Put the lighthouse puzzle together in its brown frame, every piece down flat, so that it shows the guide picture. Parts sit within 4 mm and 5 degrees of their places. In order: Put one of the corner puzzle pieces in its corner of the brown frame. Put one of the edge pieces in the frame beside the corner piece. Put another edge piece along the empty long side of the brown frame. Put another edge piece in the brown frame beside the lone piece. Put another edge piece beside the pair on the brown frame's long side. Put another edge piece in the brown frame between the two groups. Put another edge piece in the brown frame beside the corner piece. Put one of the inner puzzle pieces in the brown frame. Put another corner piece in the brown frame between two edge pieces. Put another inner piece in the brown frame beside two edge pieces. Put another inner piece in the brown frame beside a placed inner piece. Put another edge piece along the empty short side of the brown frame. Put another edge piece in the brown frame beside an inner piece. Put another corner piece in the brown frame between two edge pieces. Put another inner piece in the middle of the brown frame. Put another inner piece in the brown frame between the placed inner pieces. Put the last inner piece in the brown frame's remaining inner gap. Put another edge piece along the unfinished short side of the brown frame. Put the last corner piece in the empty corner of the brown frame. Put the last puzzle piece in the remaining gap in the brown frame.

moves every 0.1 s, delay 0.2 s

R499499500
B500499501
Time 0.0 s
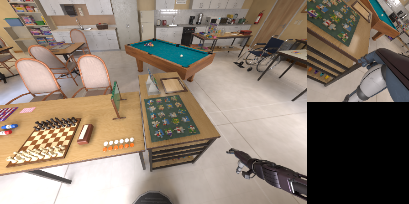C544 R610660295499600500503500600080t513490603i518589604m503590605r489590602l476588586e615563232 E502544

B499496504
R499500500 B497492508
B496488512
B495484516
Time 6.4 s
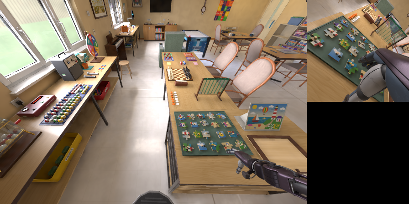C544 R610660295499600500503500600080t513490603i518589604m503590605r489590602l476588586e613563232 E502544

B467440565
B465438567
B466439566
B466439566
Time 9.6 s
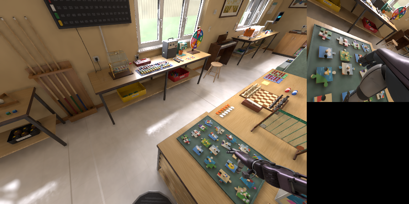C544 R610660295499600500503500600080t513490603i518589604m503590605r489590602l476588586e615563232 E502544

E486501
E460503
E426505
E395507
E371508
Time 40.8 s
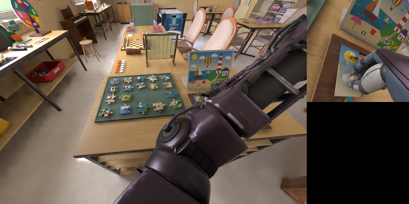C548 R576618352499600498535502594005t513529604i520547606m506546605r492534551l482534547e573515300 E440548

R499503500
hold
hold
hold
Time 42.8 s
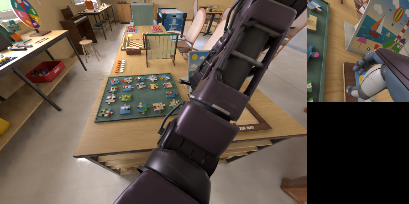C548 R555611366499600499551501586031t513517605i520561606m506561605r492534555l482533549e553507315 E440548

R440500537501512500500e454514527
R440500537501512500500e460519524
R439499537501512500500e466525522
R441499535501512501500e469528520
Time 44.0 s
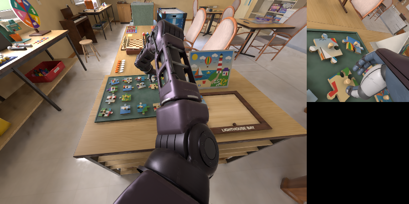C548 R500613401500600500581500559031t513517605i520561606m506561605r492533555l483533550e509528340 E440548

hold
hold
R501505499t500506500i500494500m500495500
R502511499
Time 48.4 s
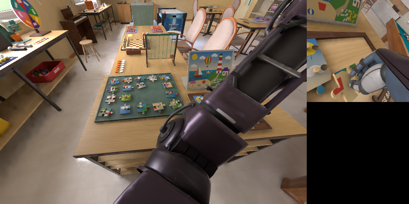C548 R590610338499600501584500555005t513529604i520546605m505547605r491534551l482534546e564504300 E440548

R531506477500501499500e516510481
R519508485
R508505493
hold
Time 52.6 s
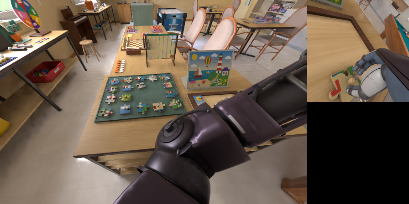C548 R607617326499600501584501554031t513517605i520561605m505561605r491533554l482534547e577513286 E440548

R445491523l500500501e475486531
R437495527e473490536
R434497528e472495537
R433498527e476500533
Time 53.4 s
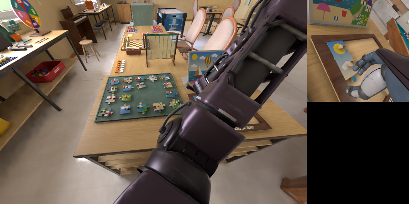C548 R563611345500600500584500554031t513517605i520561605m505561605r491534555l481534549e559505308 E440548

R446501522
R460502516
R475503509e491511514
R488502504e492505508
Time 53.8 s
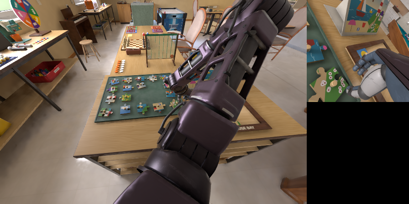C548 R540612354500600500584500553031t513517605i520561605m505561605r491534555l481534549e553512319 E440548

R495501501
hold
hold
hold
hold
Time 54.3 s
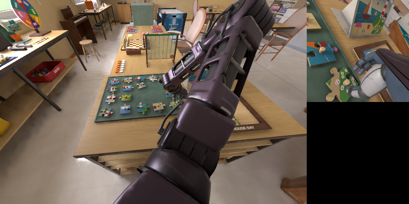C548 R535612356500600500584500554031t513517605i520561605m505561605r491534555l481534549e551515323 E440548

R499505499t500505500i500495500m500495500l501499501
R500512499
R500517499t500505500i500494500m500495500l501499501
R500517499t500504500i500494500m500494500
R499513499t500504500i500494500m500495500
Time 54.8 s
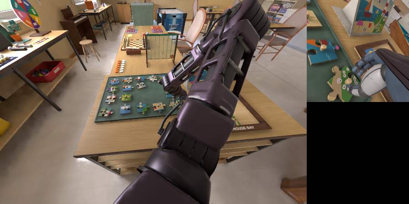C548 R535616356500600500584500554023t513521605i520557605m505557605r491533555l482533550e551517325 E440548

R499508499t500504500i499494500m500494500
R499504499t500504500i499494500m500494500
Rt500505500i500494500m500494500
Rt500505500i500494500m500494500
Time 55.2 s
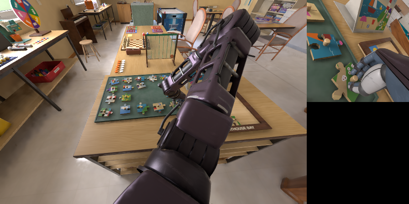C548 R535621356500600500584500554012t513526605i520550606m505551606r491533555l482533550e551522327 E440548

Rt500502500m500498500
Rt500505498i499497498m500497498r500500499l500500499
Ri499498498r500500498l500500498
Rm500498498
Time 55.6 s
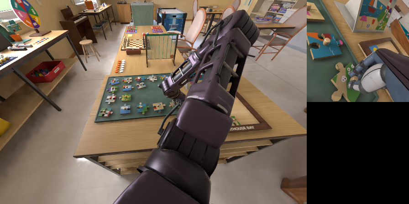C548 R535621356500600500584500554006t513528605i520545606m505547606r491533555l482533550e551522328 E440548

Rr500500498l500500498
hold
hold
Rr500501499l500501499
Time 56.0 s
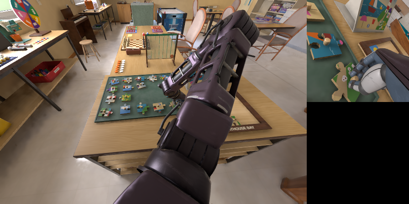C548 R535621356500600500584500554005t513528604i520546605m505547605r492533553l482533547e551522328 E440548

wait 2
R500493499
R501486499
R509480496500501499500
R520478492500502499500
R538481487500503500500
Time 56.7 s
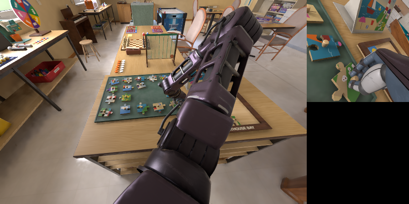C548 R535618356500600500584500554005t513528604i520546605m505547605r492534552l482534546e551520326 E440548

R553487482500504500500
R562492478499505500500
R565494477499505500500
R566496477500505500500
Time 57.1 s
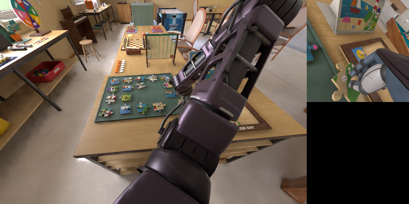C548 R550611351500600500586500550005t513528604i520546605m505547605r492534552l482534546e554509317 E440548

R567497477500505500500
R567498476499505499500e514499481
R566499477499505499500e514503485
R566500477499506499500e516507487
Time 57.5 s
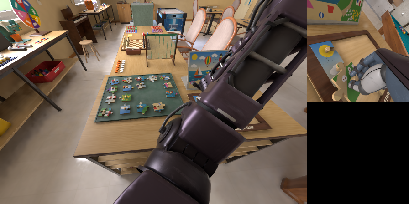C548 R578610342499600500590501544005t513528604i520546605m505547605r492534552l482534546e560504305 E440548

R564501477500506499500e517510489
R560501479500505499500e516513492
R552503482499504499500
R537506488499503499500
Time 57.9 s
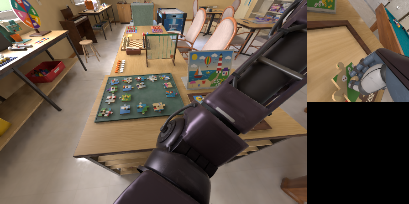C548 R605610333499600499593501537005t513528604i520546605m505547605r492534552l482534546e567506298 E440548

R522508493
R509505497500501499500
hold
hold
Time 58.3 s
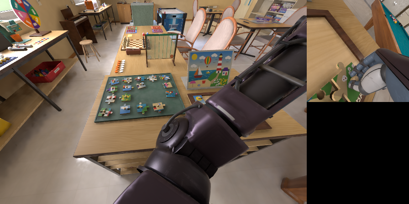C548 R622613327499600498594502533005t513528604i520546605m505547605r492534552l482534546e572512297 E440548

hold
R499500500
R499501500
R499503500
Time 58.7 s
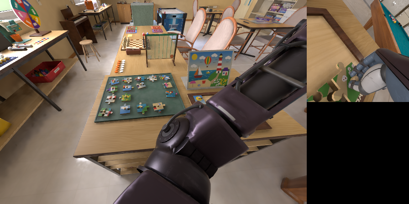C548 R623613327499600498594501533005t513528604i520546605m505547605r492534552l482534546e573512297 E440548

R499504500500499500500
R499505500
R499505500500499499500
R499505500500499499500
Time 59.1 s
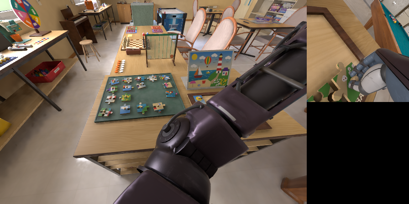C548 R623614327499600498594501533005t513528604i520546605m505547605r492534552l482534546e573513297 E440548

R499505500
R499505500
R499505499t501504499r500501499
R499503499
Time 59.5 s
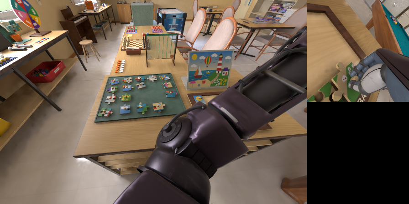C548 R623617327500600498594501534005t513528604i520546605m505547605r492534552l482534546e575516296 E440548

R499502499
R498503499
R498504499
R498504499500501500500
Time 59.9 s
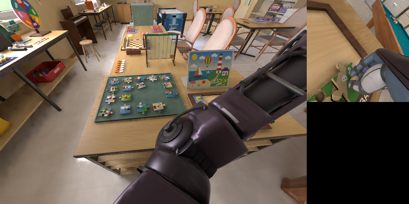C548 R623619327500600498594501535005t513528604i520546605m505547605r492535551l482534546e576517295 E440548

R498503500500502500500
hold
hold
R499499499
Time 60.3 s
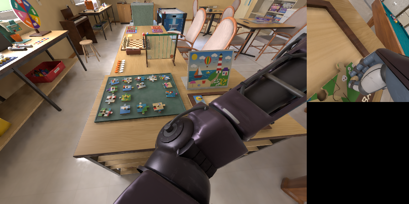C548 R623621327500600498594501533005t513528604i520546605m505547605r492535551l482534546e577518296 E440548

hold
hold
Ri500499499m500498499
Rt500501500i500499500m500499500
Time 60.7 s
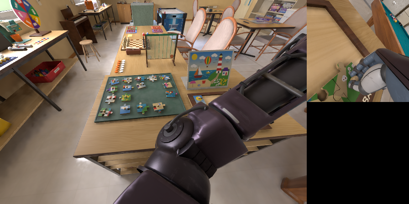C548 R623621327500600498594501533005t513528604i520546605m505547605r492535551l482534546e577518296 E440548

Rt500499500i500501500m500501500
R499498500t500497500i500503500m500503500
Rt500495500i500505500m500505500
R498497500t500488500i500515500m500514500r500500502l500500501
R498492500t500492500i500513500m500512500r500499503
R497486500501499500500m500508500l500500501
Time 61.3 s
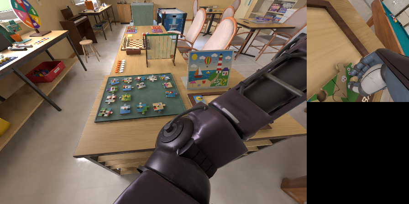C548 R623620327500600498594501533014t513524604i520550605m505551605r492535551l482534546e577518296 E440548

R490482503501495500500i500502500m500502500r500499502l500500501
R479482507500488500500l500500501
R462487514500477500500r500500501l501499503
R447492520500468501500r500500501l501499502
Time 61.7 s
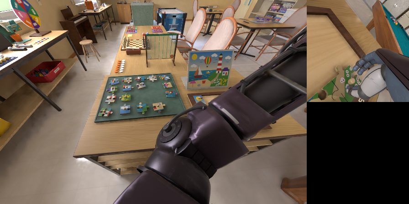C548 R621615328500600499593500538031t513517604i520561605m505561605r492534554l481534548e575514294 E440548

R439494522500463501500e502494484
R435496522500461501500e498495494
R433498521501460501500e498497500
R432499519501460501500e500501502
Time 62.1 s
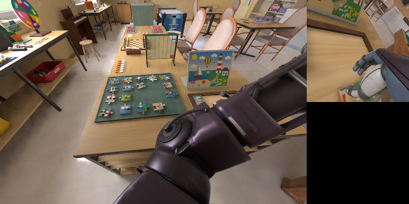C548 R599611336500600498567501575031t513517604i520561605m505561605r492534555l482533550e575509287 E440548

R432499517501460501500
R431500515500460501500
R431500513500460500500
R430500512500459500500
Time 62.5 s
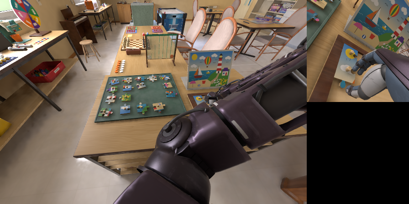C548 R572611344500600499516501599031t513517604i520561605m505561605r492534555l482533550e574509288 E440548

R431500511501460501500
R429501509500459501500
R430501507500460501500
R430501505500460501500
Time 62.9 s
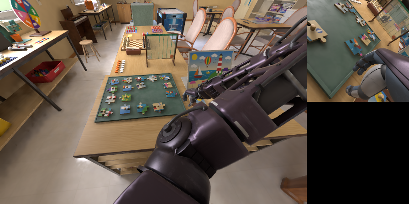C548 R544611349501600500460500592031t513517604i520561605m505561605r492534555l482533550e573511294 E440548

R435501504500464501500
R443502502500468500500
R458503500500477501500
R473504500500486501500
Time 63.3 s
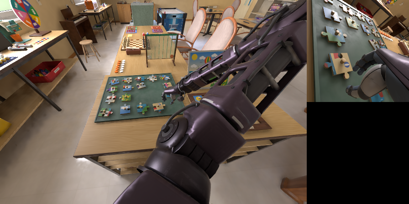C548 R517611351501600500419501558031t513517604i520561605m505561605r492534555l482533550e567515308 E440548

R487502500500493501500
R495501499
R498500499
hold
